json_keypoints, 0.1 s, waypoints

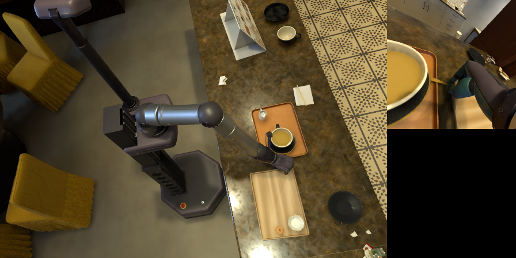R 655 -244 26, 15 3 -99, 89 -44 12, 0, tips 15 37 125, 17 51 125, 6 44 66, -10 41 59, -22 41 54. Base. Camera 440 -691 1532, -14 44 -89, 97 -13 -21
{"arm": {"points": [637.8, -247.2, 145.1, 646.5, -239.8, 25.3, 664.3, -248.6, 27.7], "thumb": [14.9, 36.9, 124.7], "index": [16.6, 51.4, 125.5], "middle": [6.2, 43.9, 65.8], "ring": [-9.6, 40.8, 59.2], "little": [-21.7, 40.8, 53.5]}, "base": [0.0, 0.0, 0.000]}

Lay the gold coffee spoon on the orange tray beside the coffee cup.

{"arm": {"points": [637.0, -247.4, 146.2, 646.0, -240.3, 26.3, 663.7, -249.2, 28.7], "thumb": [16.5, 46.3, 121.6], "index": [17.2, 49.0, 124.0], "middle": [6.2, 43.9, 65.7], "ring": [-9.7, 40.7, 58.9], "little": [-21.6, 41.5, 52.5]}, "base": [0.0, -0.2, 0.000]}
